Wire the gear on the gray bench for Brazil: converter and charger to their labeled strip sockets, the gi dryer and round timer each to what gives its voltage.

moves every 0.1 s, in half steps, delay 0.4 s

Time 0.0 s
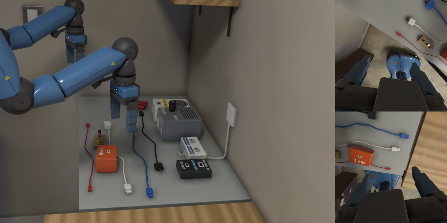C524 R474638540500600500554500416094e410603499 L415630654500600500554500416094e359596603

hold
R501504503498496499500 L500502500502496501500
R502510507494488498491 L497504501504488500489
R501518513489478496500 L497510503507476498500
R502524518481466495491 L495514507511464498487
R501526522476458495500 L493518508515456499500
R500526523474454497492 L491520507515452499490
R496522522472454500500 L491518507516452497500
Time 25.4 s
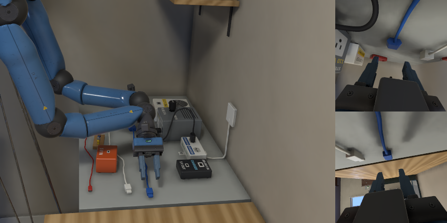C524 R498681533515562423598500519036e418641542 L474681650484561577402499480057e407638627

R499528502 L498524499
R499538502 L498536499
R501542503 L498542499
R502538501 L498538499501500498500
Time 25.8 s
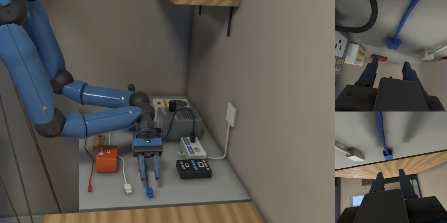C524 R498681533515561423598500519036e418640542 L474681650484562577402500480057e407638627

R500528500 L500530500
R500516500 L500518500
R500506500 L500506500
hold
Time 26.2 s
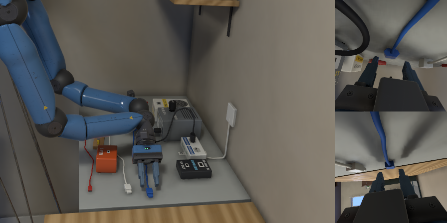C524 R498690534515561422598500519036e420640543 L474690650484561577402500480057e408638626

hold
R500504500502498501464 L500504500498500499460
L500504500498500499460
L500504500500500500460
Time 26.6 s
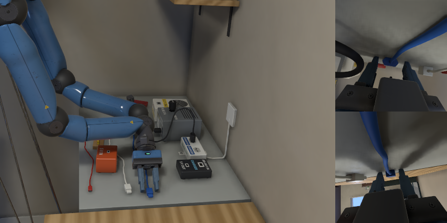C524 R498692534515561422598500519036e420640543 L474692650485561578402501480057e409637626

hold
R500504500500500500500 L502504501498500499460
L504504501498500499465
hold
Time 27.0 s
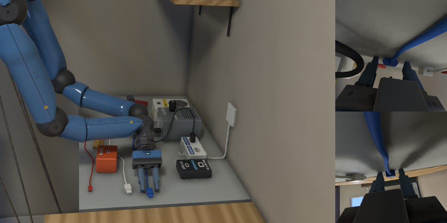C524 R498692534516561423598500520036e420640543 L474692650484561578402500480055e409637626

hold
hold
L504504501
hold
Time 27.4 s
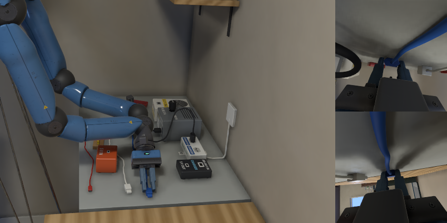C524 R498692534515561422598500520019e420640543 L473692650484561578402500480033e409637626

hold
R504492501 L502494501
R504480501 L504480501
R503464503503502499500 L506462502497500497500
R504456508506506496500 L507448503495498492500
R509460516514512490500 L520442503488496481500
R516470525522516487500 L533440504481494471500
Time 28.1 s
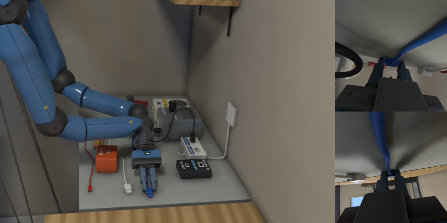C524 R498691534516562423598500520019e419640542 L474691650484561577402500480033e408638626

R524480534528520483500 L544442503476490466500
R527486538530524481500 L549442499475488463500
R529488536533526480500 L553440490474486461500
R531488533534526478500 L553438477474482461500
